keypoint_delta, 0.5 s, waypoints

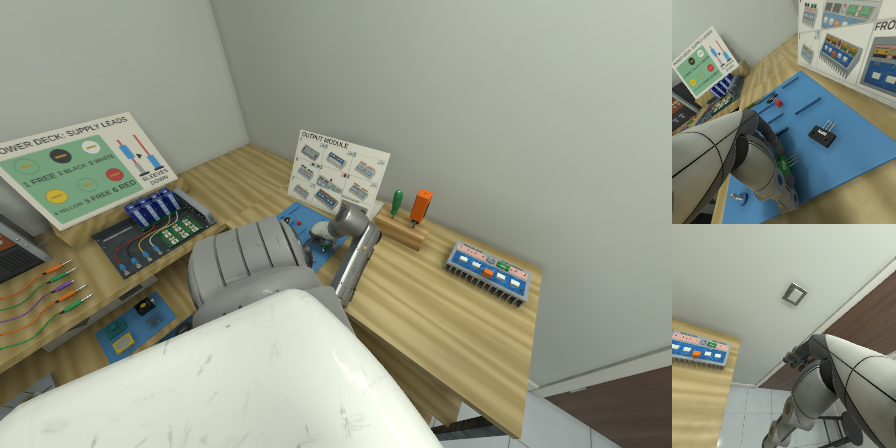R 472 256 106, 0 100 0, 89 0 46, 104, tips 9 -10 133, 25 112 135, 7 113 135, -11 113 131. L -45 652 546, -1 100 3, 85 3 -53, 18, tips 16 -26 122, 17 -74 123, 7 -47 80, -11 -44 71. Base. Head 63 45. Camera 661, 0 70 71, 100 0 0

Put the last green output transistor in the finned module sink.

R500500500500500500500500500 L500500500486499508513500491t500495500i501505499m500500494r500499495 B500500500
